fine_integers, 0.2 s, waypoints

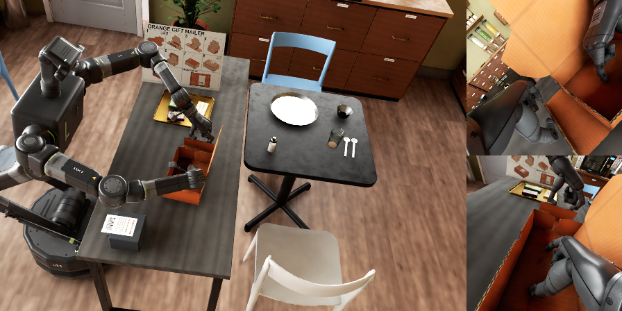R 585 -52 15, -36 7 -93, 21 98 -1, 58, tips 19 -2 125, 15 99 124, 6 43 74, -10 40 66, -21 39 60. L 625 151 66, 9 -3 -99, -94 33 -10, 28, tips 22 -18 106, 16 -78 108, 6 -44 74, -10 -40 66, -21 -39 59. Base. Camera 739 -1105 1385, 2 67 -74, 99 11 13
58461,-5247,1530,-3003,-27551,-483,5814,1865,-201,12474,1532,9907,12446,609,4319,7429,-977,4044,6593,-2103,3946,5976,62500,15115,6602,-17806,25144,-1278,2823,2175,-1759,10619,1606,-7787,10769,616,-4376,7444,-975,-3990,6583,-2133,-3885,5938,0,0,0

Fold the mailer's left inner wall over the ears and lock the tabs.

58250,-5360,-89,-3211,-27466,-491,4098,2046,977,12601,1182,9459,12523,611,4345,7367,-980,4045,6589,-2168,3923,5912,62559,15210,6175,-17822,25115,-1269,3086,2157,-1525,10666,1603,-7783,10773,616,-4370,7446,-981,-3995,6546,-2110,-3888,5949,-4,6,-2
